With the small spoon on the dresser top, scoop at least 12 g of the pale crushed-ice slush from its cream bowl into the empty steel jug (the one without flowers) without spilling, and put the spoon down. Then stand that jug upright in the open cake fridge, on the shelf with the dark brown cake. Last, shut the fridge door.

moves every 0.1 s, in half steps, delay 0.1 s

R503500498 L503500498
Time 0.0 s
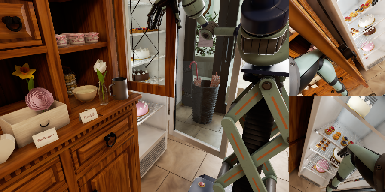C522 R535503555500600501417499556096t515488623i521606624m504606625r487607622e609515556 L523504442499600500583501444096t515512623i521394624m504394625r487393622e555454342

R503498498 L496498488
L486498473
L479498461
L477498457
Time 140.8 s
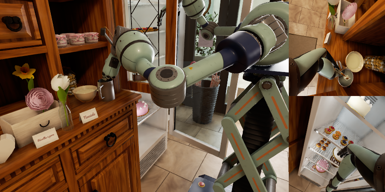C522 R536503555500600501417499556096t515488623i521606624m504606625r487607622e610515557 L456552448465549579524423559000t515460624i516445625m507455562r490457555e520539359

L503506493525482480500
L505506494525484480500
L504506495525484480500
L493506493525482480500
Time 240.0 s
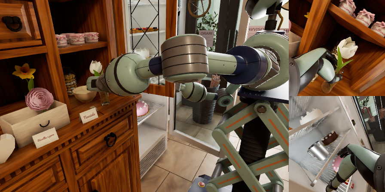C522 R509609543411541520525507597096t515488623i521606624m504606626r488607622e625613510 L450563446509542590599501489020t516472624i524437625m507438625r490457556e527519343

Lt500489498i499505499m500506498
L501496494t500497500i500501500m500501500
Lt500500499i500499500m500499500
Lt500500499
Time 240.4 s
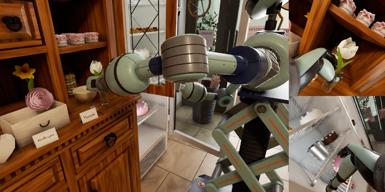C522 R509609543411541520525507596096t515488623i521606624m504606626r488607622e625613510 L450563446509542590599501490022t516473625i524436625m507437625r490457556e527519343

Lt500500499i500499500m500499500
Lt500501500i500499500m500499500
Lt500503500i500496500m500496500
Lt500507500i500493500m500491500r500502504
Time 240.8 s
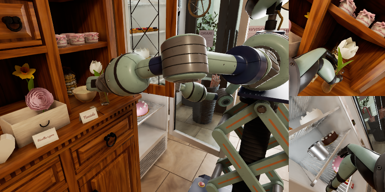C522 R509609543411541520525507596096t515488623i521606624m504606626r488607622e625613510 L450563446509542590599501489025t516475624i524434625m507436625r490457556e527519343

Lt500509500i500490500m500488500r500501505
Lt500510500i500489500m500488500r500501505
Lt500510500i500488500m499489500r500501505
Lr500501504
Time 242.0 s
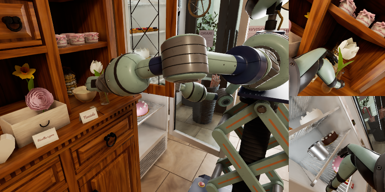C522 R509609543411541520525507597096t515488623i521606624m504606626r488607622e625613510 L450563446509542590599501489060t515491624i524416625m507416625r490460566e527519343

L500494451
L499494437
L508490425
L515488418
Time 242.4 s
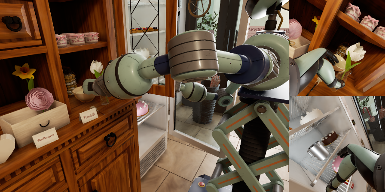C522 R509610543411541520525507597096t515488623i521606624m504606626r488607622e625613510 L449563435509542590599501490060t515491624i524416625m507416625r490460566e530517339

L524486414
L527486414497502500500
L525488428
L520490449
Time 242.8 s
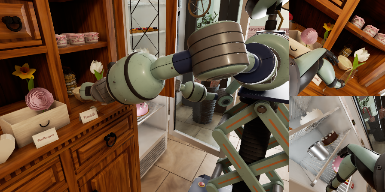C522 R509609543411541520525507597096t515488623i521606624m504606626r488607622e625613510 L453561418510542590599501489060t515491624i524416625m507416625r490460566e539514330

L513494471
hold
hold
hold
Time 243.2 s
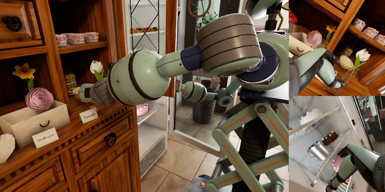C522 R509609543411541520525507596096t515488623i521606624m504606626r488607622e625613510 L454561414510543590599500489060t515491624i524416625m507416625r490460566e543511328

hold
hold
R502506496497498502500
R501518494493498505500
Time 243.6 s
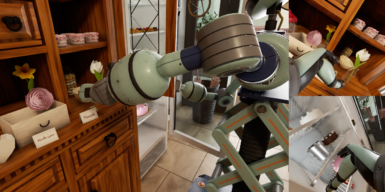C522 R509610543411541520525507597096t515488623i521606624m504606626r488607622e625613510 L454561414510543590599500489060t515491624i524416625m507416625r490460566e542511328

R500534493487496509500
R497548490480492514500
R498564487474490516500
R496574483471488518500e513506498
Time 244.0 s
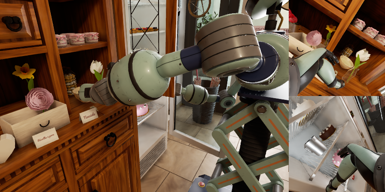C522 R508619541407536511520521596096t515488623i521606624m504606626r488607622e628615508 L454561414510543590599500489060t515491624i524416625m507416625r490460566e542511328

R496578483472488520500e511504502
R496580483471488521500e506502498
R497578482470488519500e499500496
R497578482471488518500e492498496
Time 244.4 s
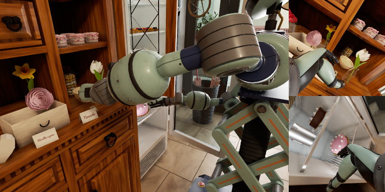C522 R506636537403522496506544590096t515488623i521606624m504606626r488607622e633618507 L454561414510543590599500489060t515491624i524416625m507416625r490460566e542511328

R494578482471488518500e485498496
R497576482473488517500e476496487
R511572485479490515500e482498481
R530566486487490509500e494500485
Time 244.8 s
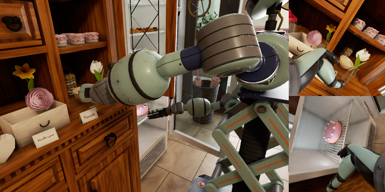C522 R505653533401506484491561578096t515488623i521606624m504606626r488607622e634619504 L454561414510543590599500489060t515491624i524416625m507416625r490460566e542511328

R555558488498490501500
R573544492509492496500
R591542497517492490500
R596538497522492489500
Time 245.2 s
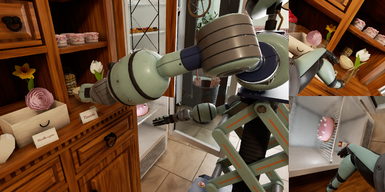C522 R517665531403507478486561578096t515488623i521606624m504606626r488607622e642621501 L454561414510543590599500489060t515491624i524416625m507416625r490460566e542511328

R599538498522494489500
R601538497522494489500
R600538495523492488500
R598538496523492488500
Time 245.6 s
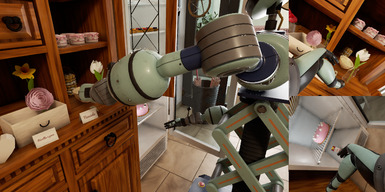C522 R539675531405520475487548587096t515488623i521606624m504606626r488607622e660624498 L454561414510543590599500489060t515491624i524416625m507416625r490460566e542511328

R598538496522492489500
R600540495522494489500
R599538494522494489500
R597538492522492489500
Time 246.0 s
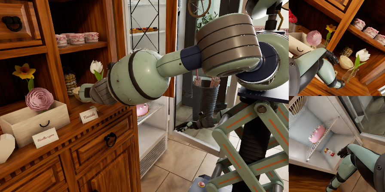C522 R561684530409533474485533593096t515488623i521606624m504606626r488607622e675623492 L454561414510543590599500489060t515491624i524416625m507416625r490460566e542511328

R597536495522492489500
R593534493522490489500
R587528484522486487500e527490473
R581518479522484487500e532488482
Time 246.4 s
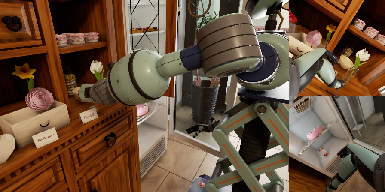C522 R582692528415545474480518596096t515488623i521606624m504606626r488607622e685620482 L454561414510543590599500489060t515491624i524416625m507416625r490460566e542511328

R575510474521480485500e542484500
R570506470520478483500
R567504470520476483500
R567504467522474482500
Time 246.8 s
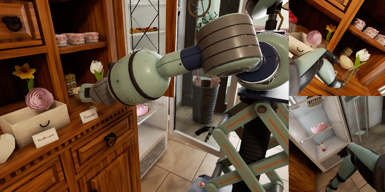C522 R599695522426560470467506594096t515488623i521606624m504606626r488607622e696616478 L454561414510543590599500489060t515491624i524416625m507416625r490460566e542511328

R567502467522474482500
R567502467520476483500
R569504466520476483500
R568506464520474483500
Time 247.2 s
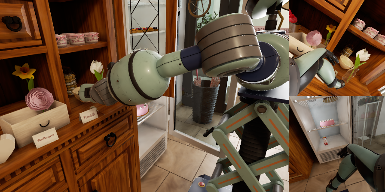C522 R614697515441574469450497586096t515488623i521606624m504606626r488607622e708609479 L454561414510543590599500489060t515491624i524416625m507416625r490460566e542511328

R566504465520474486500
R566502465517476490500e523480481
R565496464514476500500e511484460
R564494462509476509500e505488462
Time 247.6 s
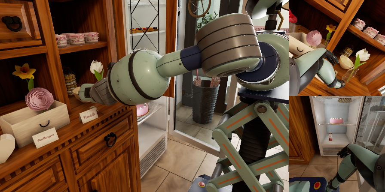C522 R629697508454584470434491574096t515488623i521606624m504606626r488607622e715603474 L454561414510543590599500489060t515491624i524416625m507416625r490460566e542511328

R562490463501476519500e500492476
R558488464497476524500e506496501
R553486467496480522500e513494522
R545488473497484520500e515496531
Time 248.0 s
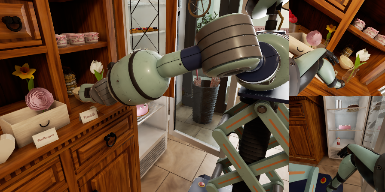C522 R642695500449578463424479561096t515488623i521606624m504606626r488607622e717600466 L454561414510543590599500489060t515491624i524416625m507416625r490460566e542511328

R532492482496488515500
R519496489497492510500
hold
hold
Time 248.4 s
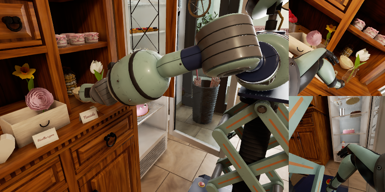C522 R648693496445572458422473556096t515488623i521606624m504606626r488607622e719599469 L454561414510543590599500489060t515491624i524416625m507416625r490460566e542511328

R502500499
hold
hold
hold
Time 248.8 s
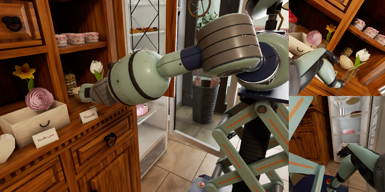C522 R648693496445572457421473556096t515488623i521606624m504606626r488607622e719599469 L454561414510543590599500489060t515491624i524416625m507416625r490460566e542511328

hold
R500502500
hold
hold
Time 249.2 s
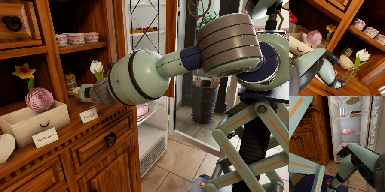C522 R647693496445572457421473556096t515488623i521606624m504606626r488607622e719599469 L454561414510543590599500489060t515491624i524416625m507416625r490460566e542511328

hold
R514496502503498500500
R529490506506494501500
R549484514508490501500
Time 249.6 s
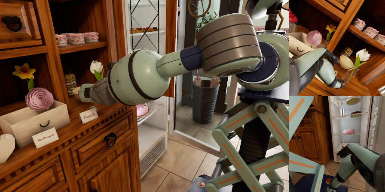C522 R649692496446572458421472554096t515488623i521606624m504606626r488607622e719599470 L454561414510543590599500489060t515491624i524416625m507416625r490460566e542511328

R570476522510488503500
R587472526512484503500
R594470529517482503500
R595468533517482503500
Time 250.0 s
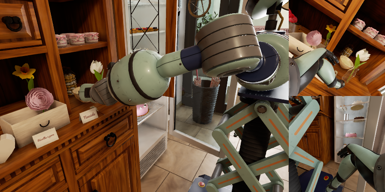C522 R666687502449575459416466543096t515488623i521606624m504606626r488607622e725593474 L454561414510543590599500489060t515491624i524416625m507416625r490460566e542511328

R587468539515482504500
R570468553517482503500e517484544
R554468569518480504500e511488553
R538468584518478504500e506492570
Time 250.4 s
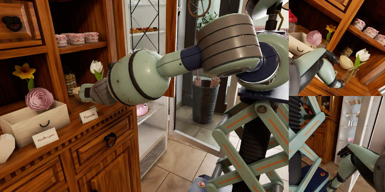C522 R683680512452579462412460526096t515488623i521606624m504606626r488607622e730588481 L454561414510543590599500489060t515491624i524416625m507416625r490460566e542511329

R526468595520478503500
R522468600520478503500
R518468598520478503500
R507470593520480503500
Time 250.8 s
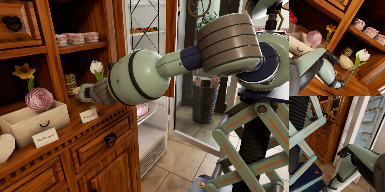C522 R689673533456583467411455505096t515488623i521606624m504606626r488607622e731586496 L454561414510543590599500489060t515491624i524416625m507416625r490460566e542511328

R492472589520480503500
R467476580518478502500
R443480572518478502500
R430482567520480503500e467510558
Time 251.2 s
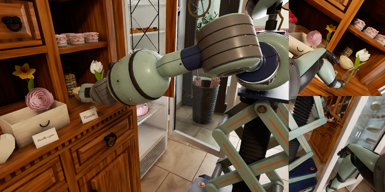C522 R684668552459587472413454484096t515488623i521606624m504606626r488607622e728585512 L454561414510543590599500489060t515491624i524416625m507416625r490460566e542511328

R422482563520480503500e462514557
R426484558517482503500
R434484549515484504500
R456488534511488502500
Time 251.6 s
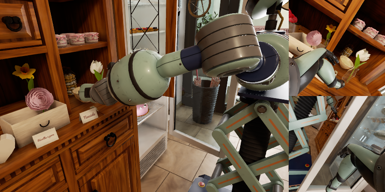C522 R668664566461589478418455465096t515488623i521606624m504606626r488607622e721586523 L454561414510543590599500489060t515491624i524416625m507416625r490460566e542511328

R474492519508492501500
R490496507
hold
hold
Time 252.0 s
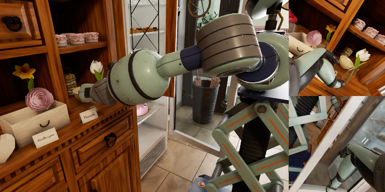C522 R663663570461590481420456459096t515488623i521606624m504606626r488607622e718586528 L454561414510543590599500489060t515491624i524416625m507416625r490460566e542511328

hold
R493500490
R482500478
R470500465499502498500
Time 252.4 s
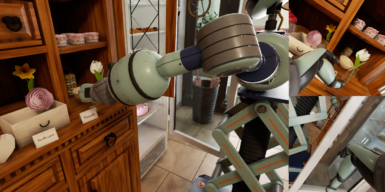C522 R661663569461590481420456459096t515488623i521606624m504606626r488607622e718587527 L454561414510543590599500489060t515491624i524416625m507416625r490460566e542511328

R458500451
R445500441500506500500
R439498435501510502500e509516464
R433498430500510503500e503520463
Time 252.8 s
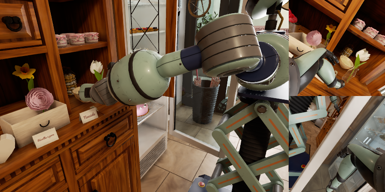C522 R651663559461590482418457462096t515488623i519600626m504606626r488607622e722587522 L454561414510543590599500489060t515491624i524416625m507416625r490460566e542511328

R428498431498510501500i502507498e499520471
R426496435500510500500i502505498
R425498440501510502500
R423498444500512503500i500501500
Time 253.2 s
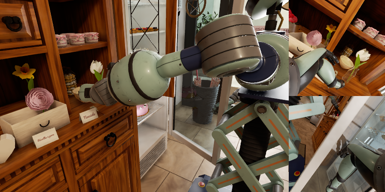C522 R635663544460590485415457468096t515488623i521606624m504606626r488607622e724589513 L454561414510543590599500489060t515491624i524416625m507416625r490460566e542512328

R420498447498512501500i500501500
R418498450500510500500e470530507
R416498454501510502500i500502499e464532511
R414498458501512502500e457532523
